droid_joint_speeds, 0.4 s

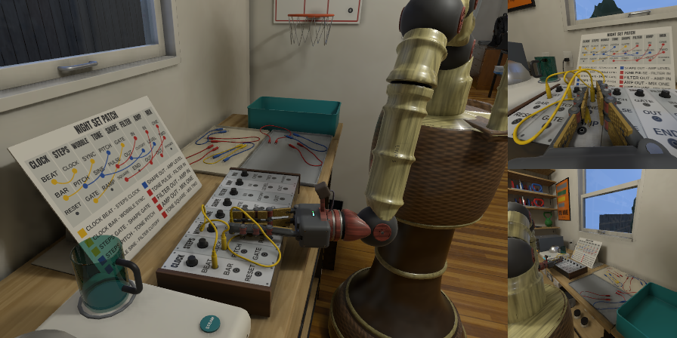R joints -51 55 35 71 -121 80 -17, 673 424 923, 99 -12 0, -12 -99 1, 17. Torso joints 287. Base. Camera 687 1011 1318, -7 -90 -42, -100 8 0

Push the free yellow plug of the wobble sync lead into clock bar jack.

[-0.10, -0.36, 0.03, 0.33, 0.20, -0.33, -0.06, 0.83, 0.000, 0.000, 0.000, 0.000]
